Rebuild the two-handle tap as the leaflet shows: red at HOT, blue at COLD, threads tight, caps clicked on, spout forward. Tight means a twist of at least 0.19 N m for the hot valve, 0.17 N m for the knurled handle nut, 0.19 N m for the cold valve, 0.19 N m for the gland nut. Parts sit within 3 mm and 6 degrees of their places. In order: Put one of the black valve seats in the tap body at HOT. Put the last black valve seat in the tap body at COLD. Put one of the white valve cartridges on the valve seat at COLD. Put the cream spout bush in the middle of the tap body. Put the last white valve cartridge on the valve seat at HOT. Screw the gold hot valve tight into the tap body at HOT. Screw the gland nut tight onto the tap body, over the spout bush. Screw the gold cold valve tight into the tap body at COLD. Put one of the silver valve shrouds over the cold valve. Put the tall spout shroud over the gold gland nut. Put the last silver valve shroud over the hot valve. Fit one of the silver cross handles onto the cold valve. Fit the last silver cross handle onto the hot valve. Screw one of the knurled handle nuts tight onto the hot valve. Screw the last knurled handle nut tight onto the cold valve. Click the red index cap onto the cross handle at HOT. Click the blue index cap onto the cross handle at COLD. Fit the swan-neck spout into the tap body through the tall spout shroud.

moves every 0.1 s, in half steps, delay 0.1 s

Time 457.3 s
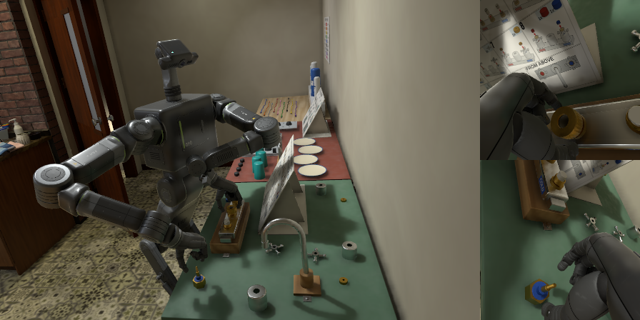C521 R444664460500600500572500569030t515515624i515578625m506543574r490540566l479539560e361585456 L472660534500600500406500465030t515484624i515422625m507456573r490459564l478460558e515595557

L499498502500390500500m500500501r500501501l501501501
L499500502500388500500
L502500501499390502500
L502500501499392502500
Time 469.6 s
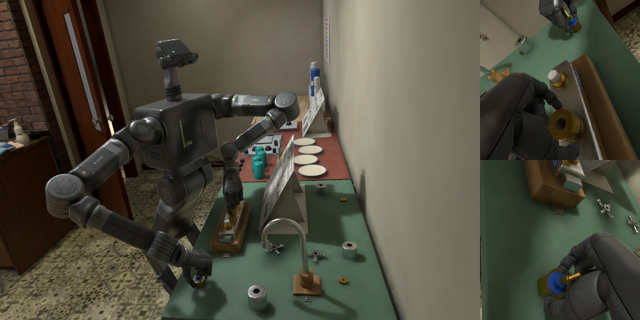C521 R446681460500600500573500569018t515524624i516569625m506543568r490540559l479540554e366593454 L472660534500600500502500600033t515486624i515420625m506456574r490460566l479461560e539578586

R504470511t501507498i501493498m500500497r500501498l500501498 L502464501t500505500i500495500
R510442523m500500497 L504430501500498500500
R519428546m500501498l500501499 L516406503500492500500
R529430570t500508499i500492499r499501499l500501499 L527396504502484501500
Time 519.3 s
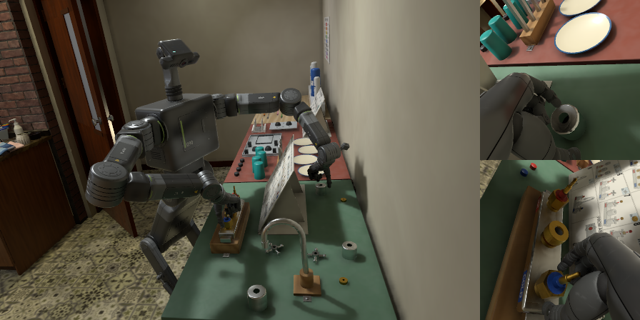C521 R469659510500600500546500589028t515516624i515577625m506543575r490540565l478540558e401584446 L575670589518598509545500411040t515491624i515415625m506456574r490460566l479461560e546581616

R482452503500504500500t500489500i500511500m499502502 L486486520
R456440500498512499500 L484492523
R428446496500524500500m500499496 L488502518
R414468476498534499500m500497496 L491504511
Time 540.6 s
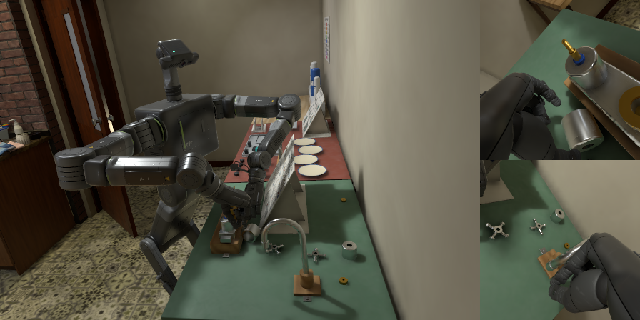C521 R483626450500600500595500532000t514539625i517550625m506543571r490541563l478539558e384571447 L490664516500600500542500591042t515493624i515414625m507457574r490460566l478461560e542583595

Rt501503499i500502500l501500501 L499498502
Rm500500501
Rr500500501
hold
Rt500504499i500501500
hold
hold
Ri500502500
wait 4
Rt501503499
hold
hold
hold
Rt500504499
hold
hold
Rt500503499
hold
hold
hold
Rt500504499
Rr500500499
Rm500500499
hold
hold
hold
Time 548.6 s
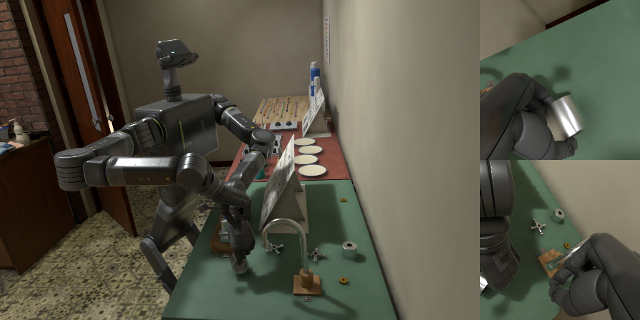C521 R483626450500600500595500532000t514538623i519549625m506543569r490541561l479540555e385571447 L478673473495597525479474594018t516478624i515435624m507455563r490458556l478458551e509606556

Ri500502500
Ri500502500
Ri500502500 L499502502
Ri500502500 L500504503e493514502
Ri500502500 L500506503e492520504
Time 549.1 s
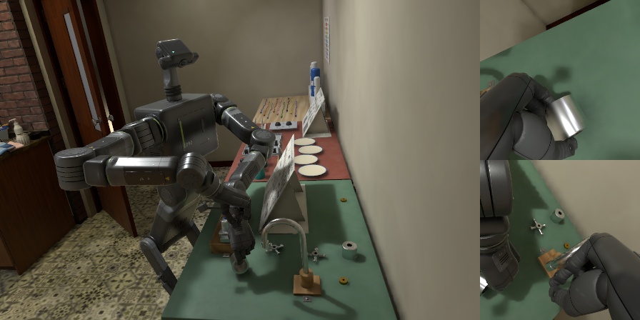C521 R483626450500600500595500532000t514538623i519549625m506543569r490541561l479540555e385571447 L478674473495597525480475595018t516478624i515435624m507455563r490458556l478458551e508607556

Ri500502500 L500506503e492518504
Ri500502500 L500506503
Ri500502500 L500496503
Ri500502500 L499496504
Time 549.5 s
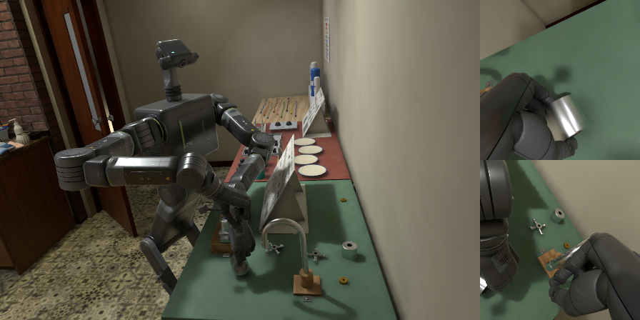C521 R483626450500600500595500532000t514538623i519549625m506543569r490541561l479540555e385571447 L478675473495597524480475595018t516478624i515435624m507455563r490458556l478458551e508609557

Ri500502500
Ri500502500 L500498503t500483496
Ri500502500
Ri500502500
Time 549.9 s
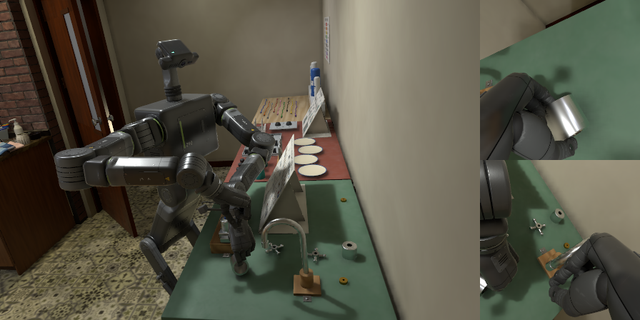C521 R483626450500600500595500532000t514538623i519549625m506543569r490541561l479540555e385571447 L478674474495597525480475595018t516478624i515435624m507455563r490458556l478458551e508609557

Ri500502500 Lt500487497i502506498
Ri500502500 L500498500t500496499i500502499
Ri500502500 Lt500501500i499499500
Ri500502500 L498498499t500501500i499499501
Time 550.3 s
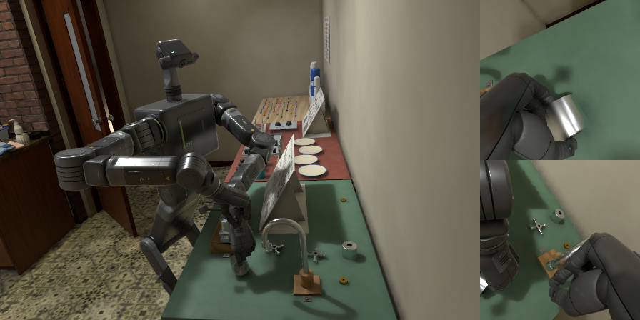C521 R483626450500600500595500532000t514538623i519549625m506543569r490541561l479540555e385571447 L478675473495597525480475595020t515480624i515434624m507455563r490458556l478458551e508609557

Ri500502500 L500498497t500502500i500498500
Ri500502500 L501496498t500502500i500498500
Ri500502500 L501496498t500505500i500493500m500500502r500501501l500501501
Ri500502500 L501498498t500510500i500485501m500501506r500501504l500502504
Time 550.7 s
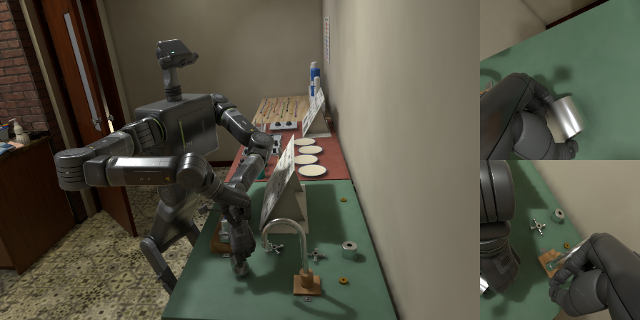C521 R483626450500600500595500532000t514538623i519549625m506543569r490541561l479540555e385571447 L478674472495597525480475595025t515483624i515430624m507455563r490458556l478459552e507609556

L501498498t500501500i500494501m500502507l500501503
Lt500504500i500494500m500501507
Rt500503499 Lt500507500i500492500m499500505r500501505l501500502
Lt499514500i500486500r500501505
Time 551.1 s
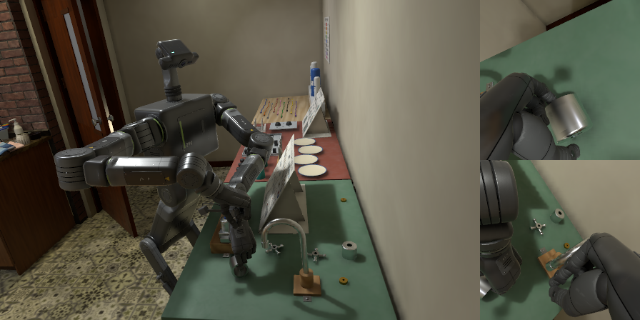C521 R483626450500600500595500532000t514538623i519549625m506543569r490541561l479540555e385571447 L478675472495597525480475595034t515488624i515420625m507457571r490459560l478460555e506609556

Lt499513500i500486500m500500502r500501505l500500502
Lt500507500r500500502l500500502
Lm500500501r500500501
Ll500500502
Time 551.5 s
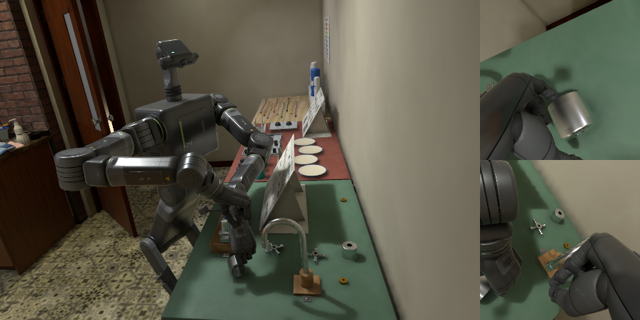C521 R483626450500600500595500532000t514538623i519549625m506543569r490541561l479540555e385571447 L478674472495597525480475595056t515502624i515405625m506457574r490460566l478460557e506609556

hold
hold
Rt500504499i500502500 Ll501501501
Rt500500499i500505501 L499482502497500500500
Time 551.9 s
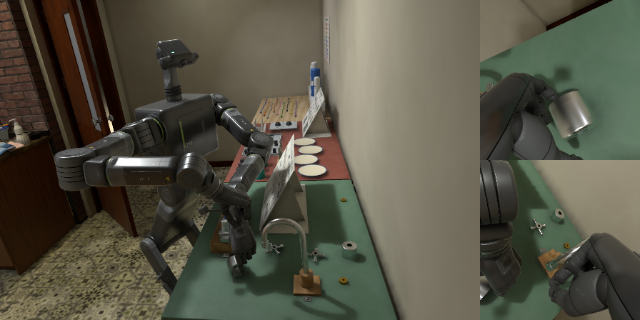C521 R483626450500600500595500532000t514538623i519549625m506543569r490541561l479540555e385571447 L478675472495597525480475595056t515501624i515405625m506456574r490460566l478460559e506609556

Rt500484502i499521504m500500502r500500502l500500502 L499456504494500498500
Rt500467501i498540503m500500505r500500503l500500503 L508436506491498498500t500495500i500506500
Rt500465500i497537501m500500505r500501503 L518428509491496498500t500489500i500512500
R496502512494502498500t500477498i497528497r500500502l500500502 L541430516491494498500t500489500i500512500
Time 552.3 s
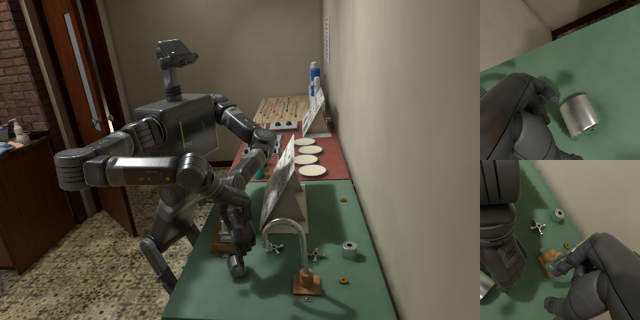C521 R483626450500600500595500532028t514516625i517576629m506543572r490541563l479540557e385571447 L479665472496598520478480595051t515499625i515408625m506456574r490460566l479461560e510605557

R490510525482502493500t500491499i498514497r500500502 L569438523491490498500t500489500i500512500
R486524540471504492500t500499500i499508498r500499501 L587448529491486498500t500490500i500512500
R481538552465506489500t501501500i500504498r500499501l500499501 L587458532494484498500t500490500i500505500
R480550556463506488500i500503498r500499501 L583464531494486498500t500492500i500505500
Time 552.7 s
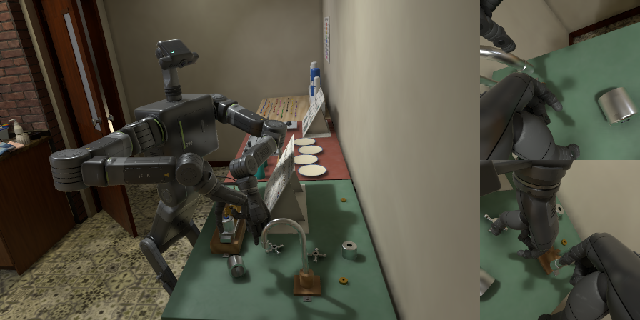C521 R481631456505598482596501529049t514502624i515590628m506543574r490541565l478539559e380572448 L496653477496599513469486594028t515483625i515425625m506456574r490460566l479461560e524598566

R480556553463504488500t501501500i500504498 L582468533494486498500t500499500i501505500
R483560550463504488500i500504498 L582470533494484498500i500501500
R483570550462504490500i500504498 L588470538493484497500t500500499i500501500e535494552
R484576549462506490500i500504498e535558492 L591470543493484497500t500491499i500507499m500500499r500500499l500500499
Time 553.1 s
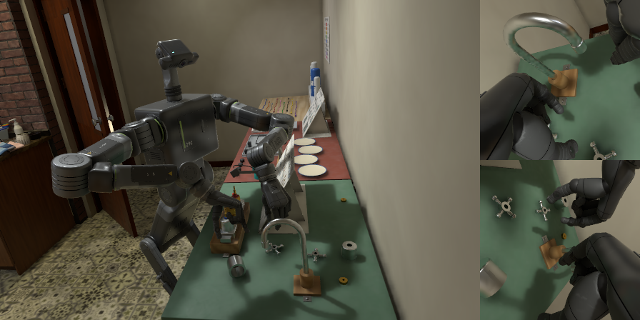C521 R477645465510589456597501526048t515503624i515589628m506543574r490540566l478539560e381578448 L514646483497600507459492591025t515481624i515427625m506456574r490460566l479461560e532595577

R486582546466506488500t500501501i499503498 L595472551493482497500t500497500i500501500m500500501r500500501l501500500
R489584540470504489500i499503498 L595468551493480497500m500500501l501500500
R490578528479502494500t500501500i500503497 L594470556494480495500m500500501l500500501
R495564516488500496500i500504498 L591472559494480495500
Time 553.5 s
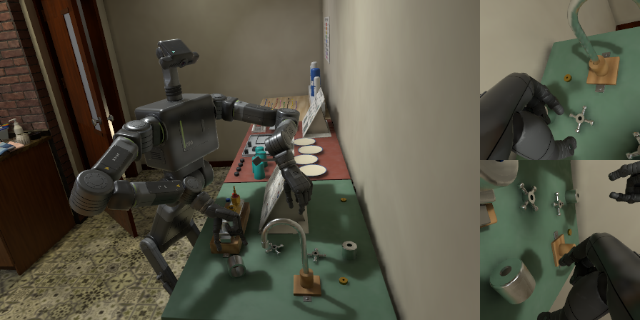C521 R475660472514579440597500523047t515504625i515589628m506543574r490540566l478539560e389589447 L532641491498600502448497585020t515478624i515428625m506457575r490460567l479461560e538594587

R498538506494500498500i500500498 L589474562495478496500r500500499
R499514502i500499499 L586474565498478499500
L585476569500478500500
L586478572500478500500
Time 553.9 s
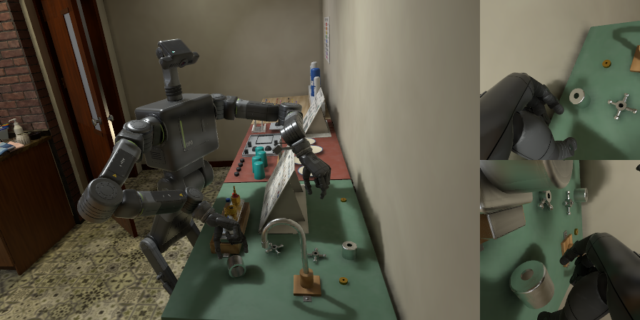C521 R474667473514576437597500522047t515504624i515589626m506543574r490540566l478539560e392596448 L551636504500600500435500576021t515478624i515428625m506457575r490460566l479461560e543591601

L579480574500480500500
L575482579500478500500
L573488585500478500500
L570494585500478500500
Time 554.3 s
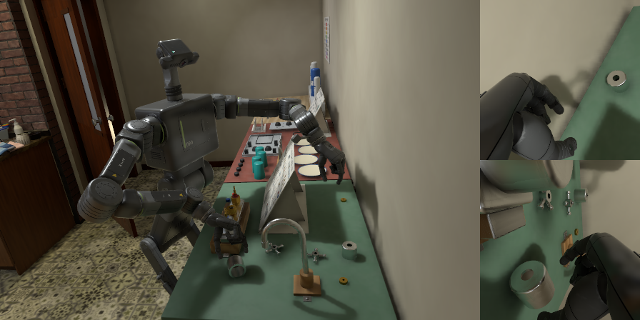C521 R474667473514576437597500523047t515504624i515589625m506543574r490540566l478539560e392596448 L568632520500600499424500565021t515478624i515428625m506457575r490460566l479461560e545588614

L556506574501480498500
L538518554501486498500
R499498502 L519518531500492500500
L507508513
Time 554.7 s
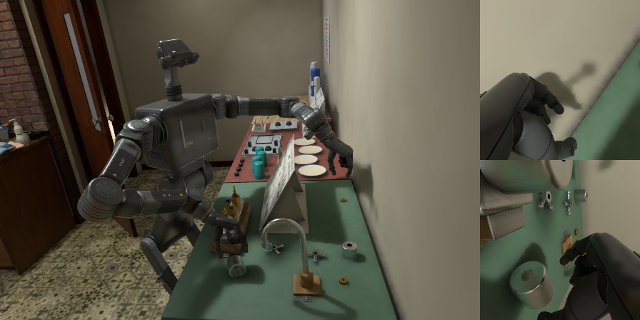C521 R475667473514576437597500523047t515504624i515589625m506543574r490540566l478539560e392596448 L579635533500600500416501555021t515478624i515428625m506457575r490460566l479461560e545588625

hold
hold
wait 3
R497498500 L494498501
hold
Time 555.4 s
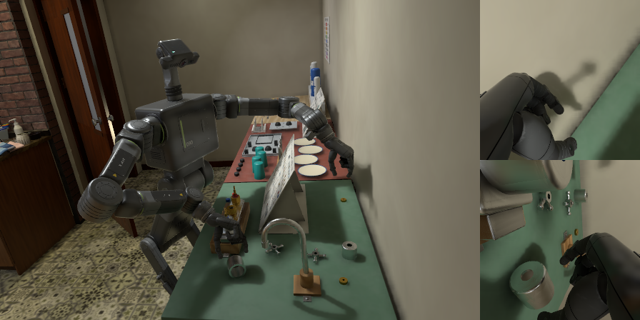C521 R475667473514576437597500523047t515504624i515589625m506543574r490540566l478539560e392596448 L580635534500600499416500554021t515478624i515428625m506457575r490460566l479461560e545588626

L497498500
hold
hold
R500514503500502500500t500502500i500499500e513506500
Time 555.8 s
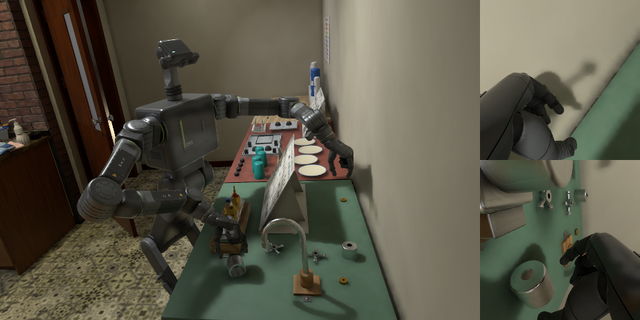C521 R474667473514576437597500523047t515504624i515589625m506543574r490540566l478539560e392596448 L579635533500600499416500554021t515478624i515428625m506457575r490460566l479461560e545588626

R501528506500504500500t500501500e522516502
R501536506500504500500e522522505
R499536504500504500500
R497530503
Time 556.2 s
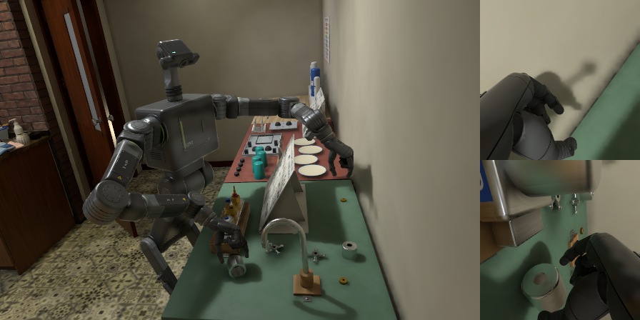C521 R475674474513577437598500520046t515505624i515589625m506543574r490540566l478539560e395599448 L580635533500600499416500554021t515478624i515428625m506457575r490460566l479461560e545589626

R497524503
R499512502
hold
hold
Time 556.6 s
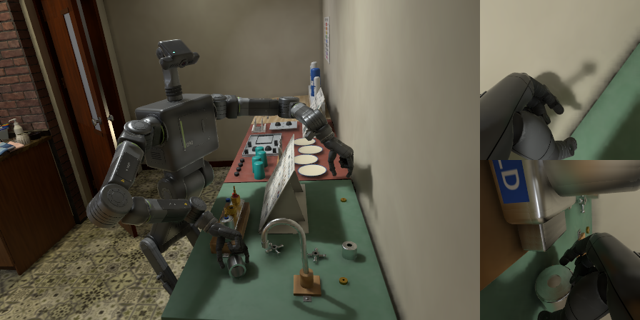C521 R475678474512576437598500519046t515505624i515589625m506543574r490540566l478539560e397602449 L579635533500600499416500554021t515478624i515428625m506457575r490460566l479461560e545589626

Rt500503500i500498500
Rt500505500i500495500
Rt500505500
Rt500505500i500495500
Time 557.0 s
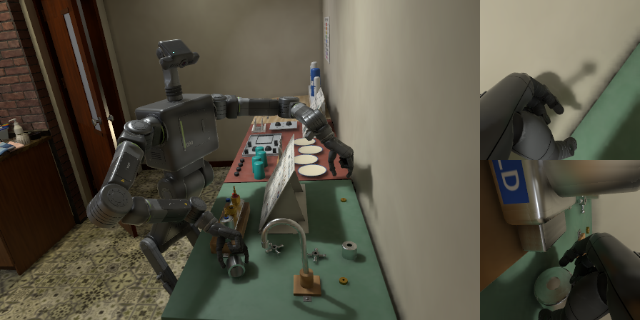C521 R475678474512576437598500519040t515509624i515584625m506543574r490540566l478539560e397602449 L580635533500600499416500554021t515478624i515428625m506457575r490460566l479461560e545589626

Rt500505500i500495500
Ri500495500
Rt500504500i500495500
Rt500499500i500499500
